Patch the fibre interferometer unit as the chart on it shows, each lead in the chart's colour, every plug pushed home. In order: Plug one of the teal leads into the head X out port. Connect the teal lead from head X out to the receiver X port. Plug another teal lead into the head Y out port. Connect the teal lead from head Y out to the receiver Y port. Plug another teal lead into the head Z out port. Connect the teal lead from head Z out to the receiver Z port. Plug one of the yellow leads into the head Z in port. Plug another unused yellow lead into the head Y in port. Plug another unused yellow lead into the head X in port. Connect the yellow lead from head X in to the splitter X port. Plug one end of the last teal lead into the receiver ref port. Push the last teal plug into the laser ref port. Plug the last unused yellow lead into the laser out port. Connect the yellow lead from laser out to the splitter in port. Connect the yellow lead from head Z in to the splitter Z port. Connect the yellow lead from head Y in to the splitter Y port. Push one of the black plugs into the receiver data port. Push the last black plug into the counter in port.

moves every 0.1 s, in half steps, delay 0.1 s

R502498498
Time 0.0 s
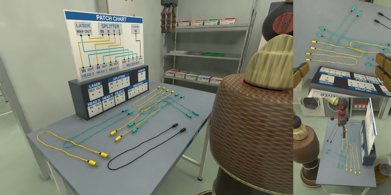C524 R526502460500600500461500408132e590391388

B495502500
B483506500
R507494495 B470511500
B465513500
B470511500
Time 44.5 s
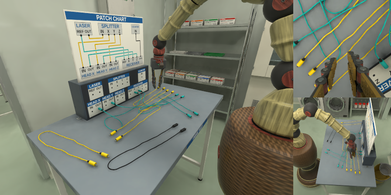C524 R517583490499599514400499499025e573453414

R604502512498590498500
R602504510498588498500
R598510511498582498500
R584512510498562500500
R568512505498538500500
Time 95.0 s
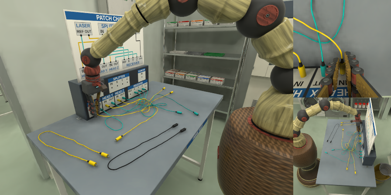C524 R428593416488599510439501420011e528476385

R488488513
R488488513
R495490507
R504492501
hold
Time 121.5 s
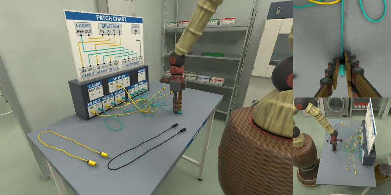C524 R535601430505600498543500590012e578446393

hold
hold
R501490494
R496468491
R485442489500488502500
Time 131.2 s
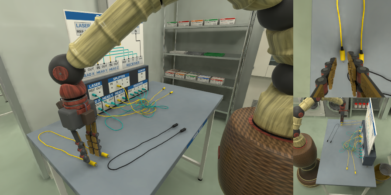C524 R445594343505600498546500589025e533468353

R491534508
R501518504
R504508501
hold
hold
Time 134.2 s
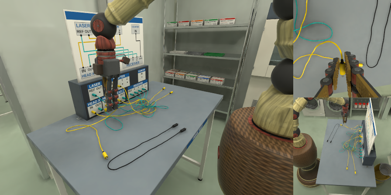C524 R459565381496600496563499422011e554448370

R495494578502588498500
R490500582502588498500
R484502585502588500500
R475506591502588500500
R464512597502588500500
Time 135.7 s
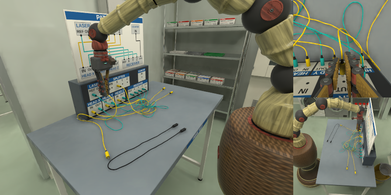C524 R441570426498600501438500421011e537465391

R495496505503498504500
R491492506505498505500
R489492508505498503500
R489492508
R490494510502500502500
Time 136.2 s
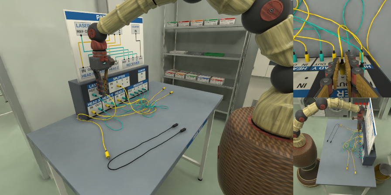C524 R439570427496600504440500420011e536466391

R488494513503500504500
R486492513
R486492513
R486492513
R493494507
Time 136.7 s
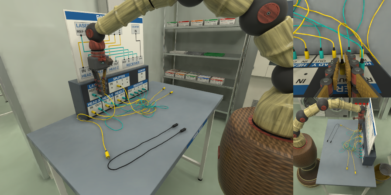C524 R437570429496600504440501420011e534468392

R497496505
R500496502501500504500
R502496502
hold
hold
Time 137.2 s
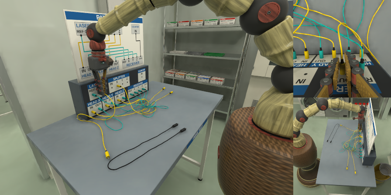C524 R437570429495600504440500420011e535468391

R504496499500500500500
hold
hold
hold
R504496501500500500514
hold
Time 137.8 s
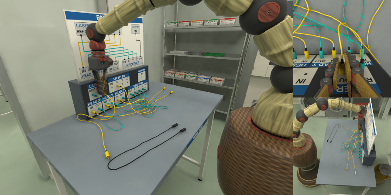C524 R437570429495600504440501420011e535467391

hold
hold
hold
hold
hold
hold
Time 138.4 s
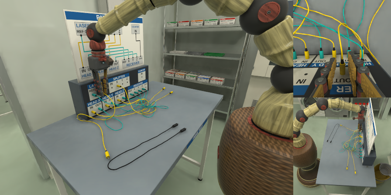C524 R437570429495600504440501420025e535467391

R504490499
R507472496500500502500
R514458489498494502500
R525460471498482500500
R529472453500462500500
R528484437500438500500
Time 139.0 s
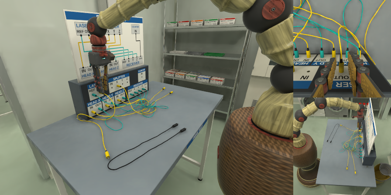C524 R440563426494600504444500417025e539462389

R526494427500422498500
R524502424500414498500
R523508422500410498500
R523510422500410498500
R525514420500410498500
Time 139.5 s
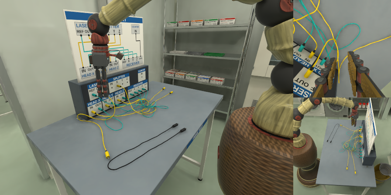C524 R445563406494600500511501401025e545455381

R522520418498410498500
R520522418498410498500
R523526420500410498500
R522528418500410500500
R522532416500410500500
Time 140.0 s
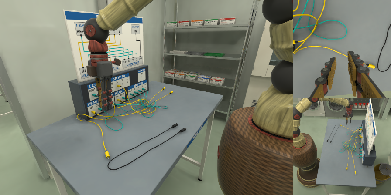C524 R450569385497600497581500441025e546454372

R522534414500410500500
R524540414500410500500
R522540414500414500500
R522540416500418500500
R521538422498434500500
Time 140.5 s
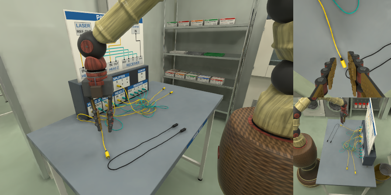C524 R455580361501600497598500519025e545455362

R520530437498460500500
R514520456498484500500
R508508478498496500500
hold
hold
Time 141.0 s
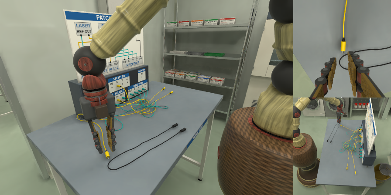C524 R459588346502600498586500550025e543458356

hold
hold
hold
R504494501
hold
hold
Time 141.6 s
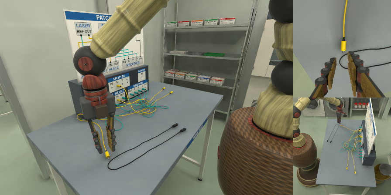C524 R459587346502600497587500550025e544457356

hold
R491522524500506500500
R481544547498512498500
R481554549498512498500
R489544535498508500500
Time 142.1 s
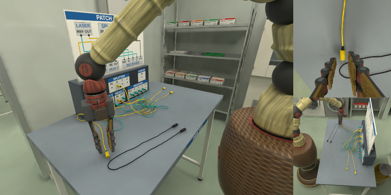C524 R456594353503600496589500545025e540461358

R499532515
R503520504
hold
hold
R502502502500500500475
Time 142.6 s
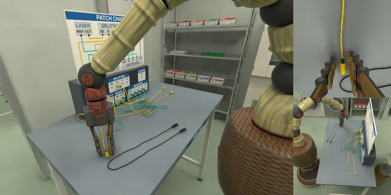C524 R455600356502600496590500543025e536465360

hold
hold
hold
hold
hold
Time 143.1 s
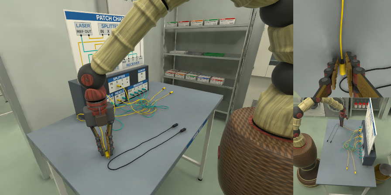C524 R455601356502600496590499543012e536466360

hold
hold
R504496499
R504474501
R509444506500504500500
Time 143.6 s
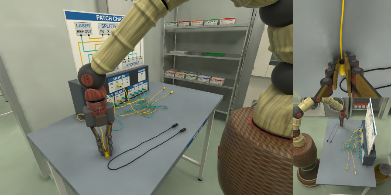C524 R455600356502600496590500543011e536466360

R519416523500526500500
R530408539500552500500
R535416554500572500500
R533428565502582500500
R531444571502586498500
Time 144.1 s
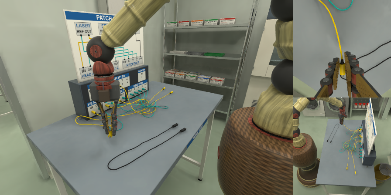C524 R461581365499600495600501504011e547454364

R527454576502588498500
R522462581502588498500
R517466586502588498500
R514474591502588498500
R509478594502588498500
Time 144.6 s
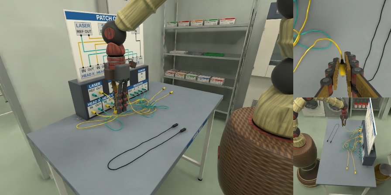C524 R467570386497600497572500430011e557447371

R501482598502586498500
R496486601502586498500
R490492604502588498500
R485494609502588500500
R476498613502586500500
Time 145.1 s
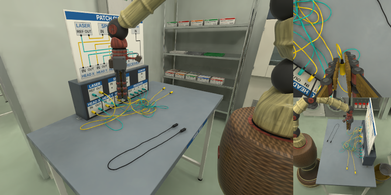C524 R465567412498600499499499400011e556448381

R468502615502584498500
R462506605502572498500
R460508587502554500500
R465504562502528502500
R473500538
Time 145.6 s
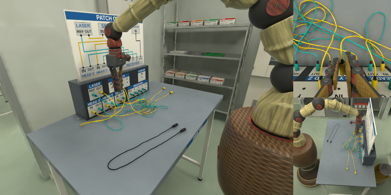C524 R455569440500600500440500420011e544461397

R487498517
R496498503502500502500
hold
hold
hold
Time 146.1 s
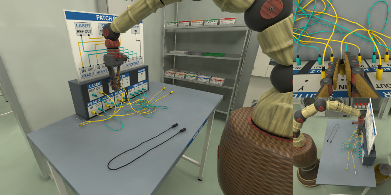C524 R453569443499600501439500421011e542463398

hold
hold
R504498499
hold
hold
hold
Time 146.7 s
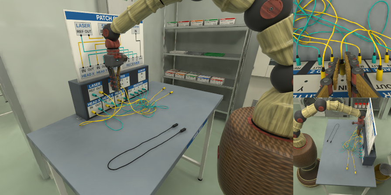C524 R453570442499600501439500420011e542463398

R501496504503500504500
R497496507505502507500
R493494507
R491492508503500504500
R488494511
R488494513
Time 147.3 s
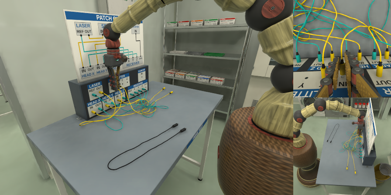C524 R451570444496600504439501421012e542463398

R488492513501500504500
R486492513
hold
hold
R497494505
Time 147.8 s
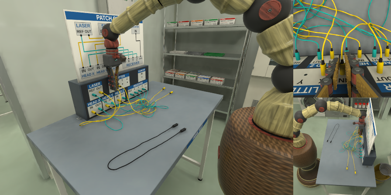C524 R450569445497600503439500421011e541465399

R502496502
R502496500
R502496500500500500500
hold
hold
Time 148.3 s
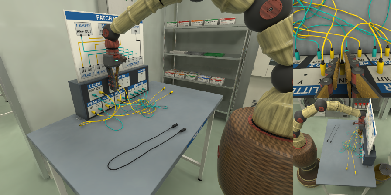C524 R450570445496600503439500421011e542464399

R504496499
hold
hold
hold
R504496499500500500514
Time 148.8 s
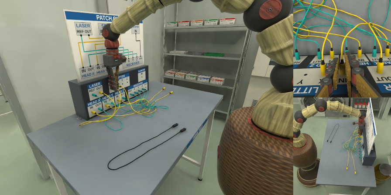C524 R450570445496600504439500421011e542464398

hold
hold
hold
hold
hold
hold
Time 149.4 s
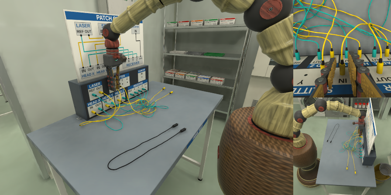C524 R450569445496600504439500421026e542463398

R506480499
R513460495
R533454502500510500500
R560464515498522500500
R585480538498540500500
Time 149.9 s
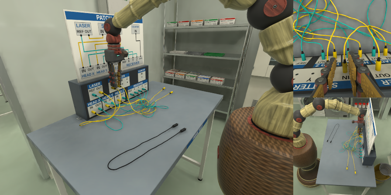C524 R455563445496600504435500424026e545460397

R604494561498556498500
R614506573500564498500
R616512579500566498500
R614518579500566498500
R612524580500564498500
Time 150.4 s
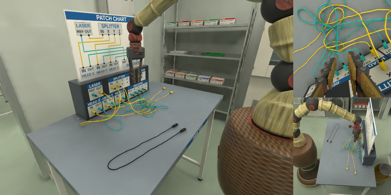C524 R485564464498600504404499473026e562451403

R612530580500562498500
R611532578500562498500
R609534578500562498500
R607538579500560498500
R605542579502558498500
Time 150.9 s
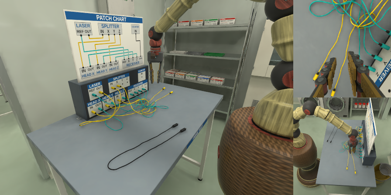C524 R512573483500600503403500524026e571451411

R605544577502556500500
R600544570502550500500
R592540563502544500500
R576530552502528498500
R556522538502512498500
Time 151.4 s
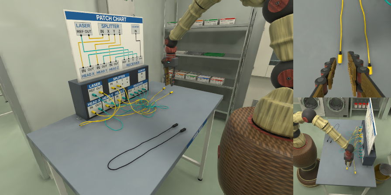C524 R538585502501600502424500565025e579457424

R531510520
hold
R500496498
hold
hold
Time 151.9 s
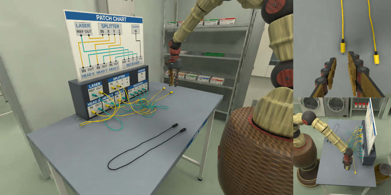C524 R543588506502600502425500567026e582459427

hold
hold
R501494496
hold
R501496496
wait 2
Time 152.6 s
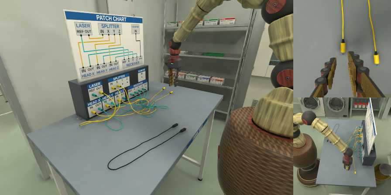C524 R543587506502600503425500566026e582459427

R484520481500504500500
R469542467502508500500
R469554465
R477544478502504500500
R491532487
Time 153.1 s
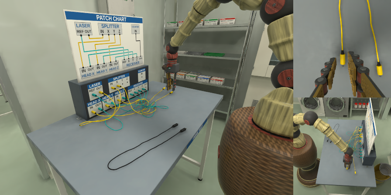C524 R538595501503600503428500569025e578462427

R499522494
hold
hold
hold
hold
